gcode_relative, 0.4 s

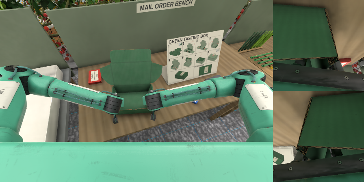R 492 -104 33, 57 -13 -81, -7 98 -20, 42. L 471 144 33, 55 20 -81, -7 98 19, 42. Base. Head 0 55. Camera 127 0 637, 57 0 -82, 0 -100 0

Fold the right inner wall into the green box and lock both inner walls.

T1 G91 G1 X-8.4 Y0.8 Z19.7 A8.5 B2.5 C0.3 S46.8
T2 G91 G1 X-8.7 Y-2.6 Z19.7 A-8.0 B0.5 C0.4 S46.8
